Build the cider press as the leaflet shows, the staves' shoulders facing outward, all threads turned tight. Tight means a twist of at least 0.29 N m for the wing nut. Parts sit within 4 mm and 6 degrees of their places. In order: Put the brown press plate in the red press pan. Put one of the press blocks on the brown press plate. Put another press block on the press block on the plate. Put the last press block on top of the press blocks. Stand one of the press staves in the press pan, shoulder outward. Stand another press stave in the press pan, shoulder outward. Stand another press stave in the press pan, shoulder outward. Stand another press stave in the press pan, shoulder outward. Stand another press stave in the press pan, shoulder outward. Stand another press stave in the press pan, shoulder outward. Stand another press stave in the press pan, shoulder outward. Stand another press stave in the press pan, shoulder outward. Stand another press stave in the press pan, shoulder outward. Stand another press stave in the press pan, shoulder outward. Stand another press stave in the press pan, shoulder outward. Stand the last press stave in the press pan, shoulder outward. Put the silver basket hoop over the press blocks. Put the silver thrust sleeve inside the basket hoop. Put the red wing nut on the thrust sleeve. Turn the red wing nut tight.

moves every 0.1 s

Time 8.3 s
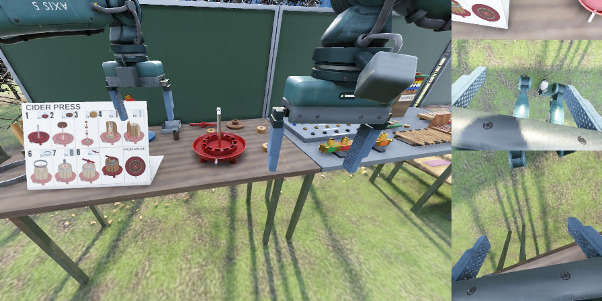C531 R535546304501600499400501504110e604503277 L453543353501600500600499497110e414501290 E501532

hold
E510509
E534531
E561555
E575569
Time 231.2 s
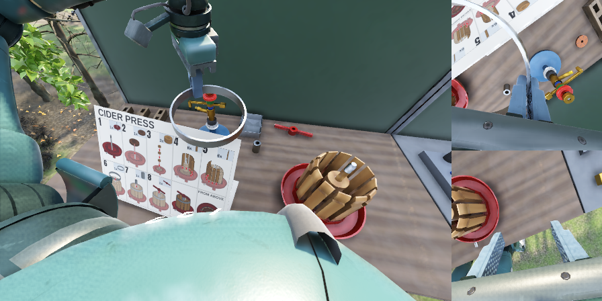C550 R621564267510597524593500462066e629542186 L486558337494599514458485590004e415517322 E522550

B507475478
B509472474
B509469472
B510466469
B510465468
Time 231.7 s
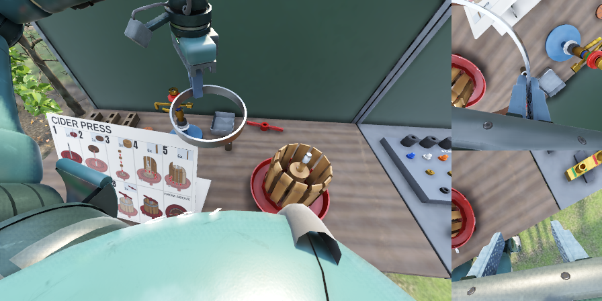C550 R621564267510597524593500462066e629542186 L486558337493599513458485590004e416516322 E522550

B510464467
B510463467
B510464468
B510466469
B509469471
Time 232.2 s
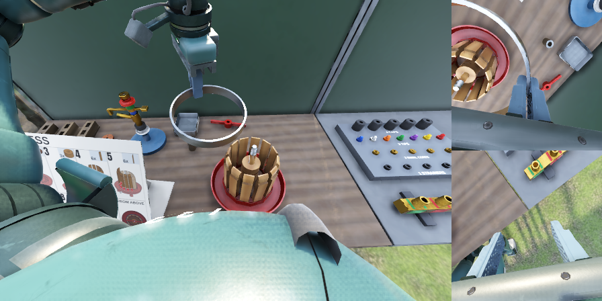C550 R621564267510597524593500462066e629542186 L486558337493599514458485590004e415516322 E522550

B509472474
B508475477
B506478480
B505483485
B503489490
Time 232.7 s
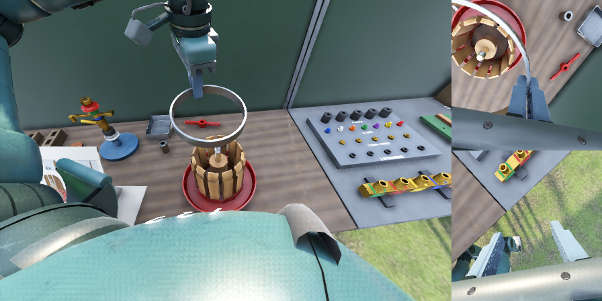C550 R621564267510597524593500462066e628543187 L486558337493599514458485590004e415516323 E522550

B502494494
L499499500499500499500
hold
hold
hold
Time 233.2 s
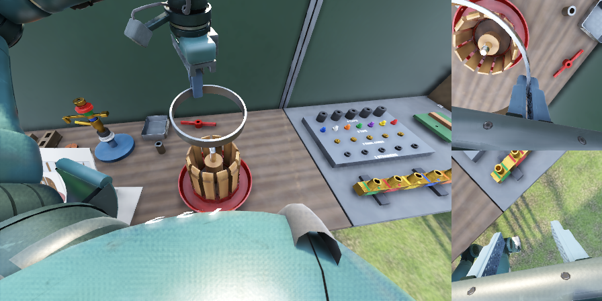C550 R621564267510597524593500462066e629542186 L486558337494599513458485590004e415517322 E522550

hold
L500507500
L500518499
L501529499
L501535499
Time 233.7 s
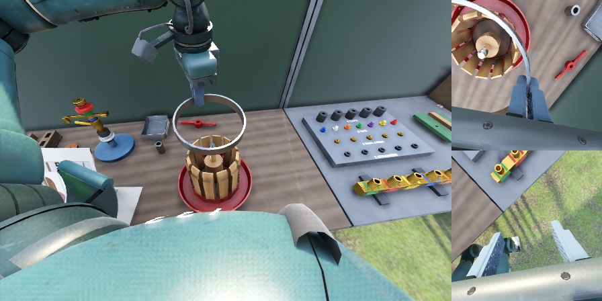C550 R621564267510597524593500462066e629542186 L486566336494599513458485590004e415520323 E522550

L501534499
L501530499
L500520499
L500512499
L500505499
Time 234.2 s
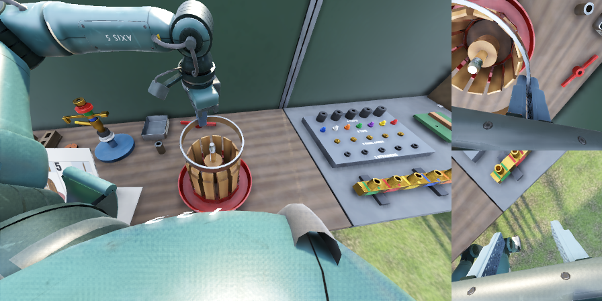C550 R621564267510597524593500462066e629542186 L486580336494599513458485590004e414526325 E522550

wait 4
L500498500
hold
hold
hold
L499502500
L499505500
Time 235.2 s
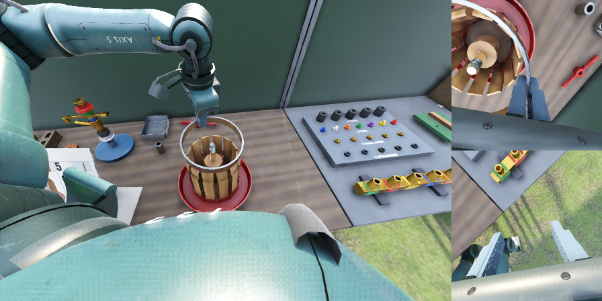C550 R621564267510597524593500462066e629542186 L486580336494599513458485590004e414526325 E522550

L499508500
L499510500e500502500
L500511500e500501500
L500510500
L500510499
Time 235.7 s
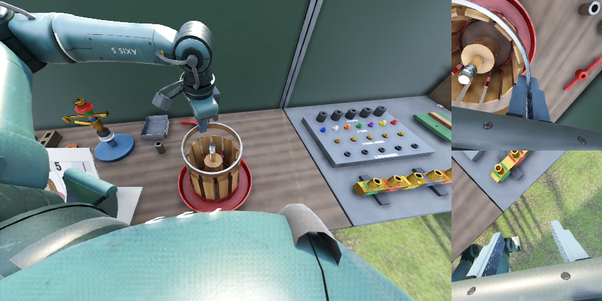C550 R621564267510597524593500462066e629542186 L486586337494599513458485589004e414527325 E522550

L500510499
L500508500
L500505500
L500502499
hold
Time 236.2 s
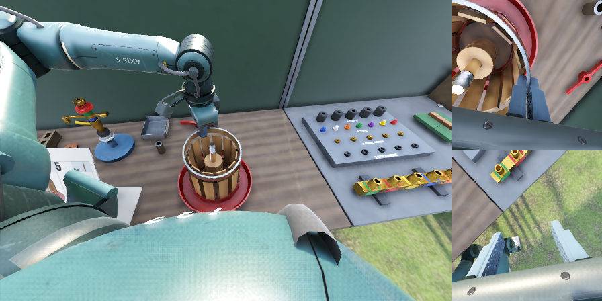C550 R621564267510597524593500462066e629542186 L486590337494599513458485590004e414529325 E522550

hold
hold
L500499500500500500510
hold
L501499500
hold
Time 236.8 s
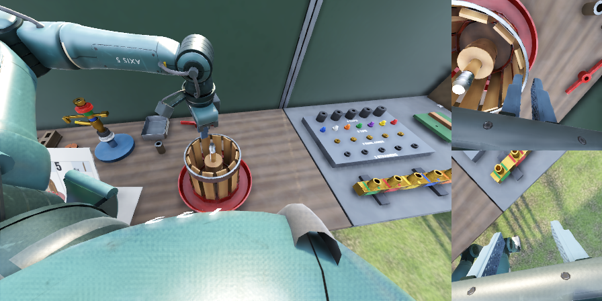C550 R621564267510597524593500462066e629542187 L486590337494599514458485589014e414529325 E522550

L500501500
hold
hold
hold
L500494500
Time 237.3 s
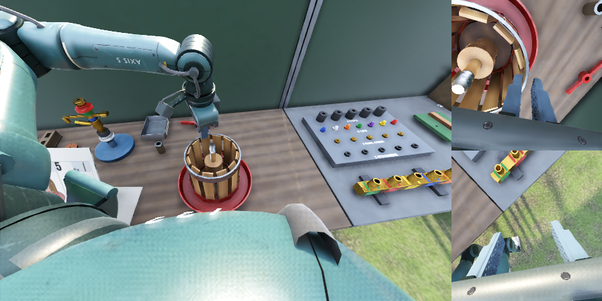C550 R621564267510597524593500462066e629542187 L486590337494599513458485590014e414529325 E522550

L500487500
L500479500
L498474501500500500540
L489480505499500500540
L479492509498500499540
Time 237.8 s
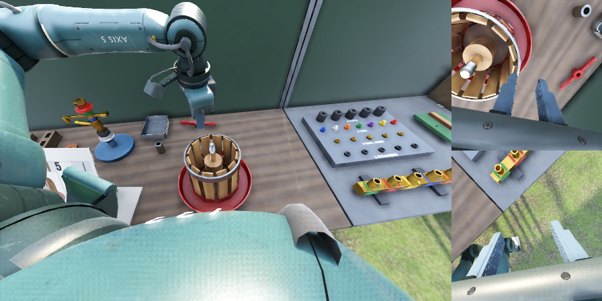C550 R621564267510597524593500462066e629542187 L482580338494599512458486590032e412526324 E522550

L468509515498500499536
L458525519497500499500
L453534521496500499500e465519475
L452537521496500499500e470516475
L454538520497500499500
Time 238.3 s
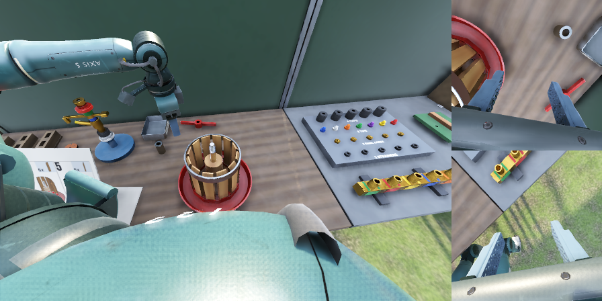C550 R621564267510597524593500462066e629542187 L459595349497600506458493590064e395535312 E522550

L455538519497500499500
L454538520497500499500
L457537519497500498500
L466536515498500499500
L476533511498501500500
